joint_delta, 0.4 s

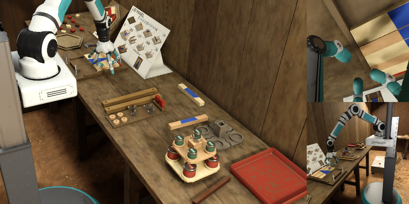R joints -45 54 89 -4 34 36, 491 420 866, 7 1 -100, 98 21 7, 42, tips 0 -29 133, 112 -36 129, 17 24 132, -17 24 132, -112 -36 129. Torso joints 772. Base. Camera -165 -1246 1827, 42 72 -56, 88 -47 5

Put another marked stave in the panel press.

R614445599526458222501t500499500i500500500m500500500r501500500l500500500 B500500500
